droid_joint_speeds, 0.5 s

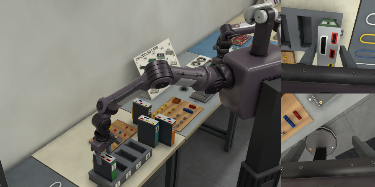R joints 112 36 -115 104 -74 14 156, 475 -158 239, 0 0 -100, 0 -100 0, 110. L joints 22 117 -77 86 -38 28 106, 171 697 153, 1 0 -100, -48 88 0, 54. Torso joints 844. Base. Camera -930 1028 1221, 77 -36 -53, -42 -91 0

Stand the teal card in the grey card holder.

[0.00, 0.00, 0.00, 0.00, 0.00, 0.00, 0.00, 0.00, 0.00, 0.19, 0.11, 0.10, -0.12, 0.09, -0.02, 0.51, 0.000, 0.000, 0.000, 0.000]
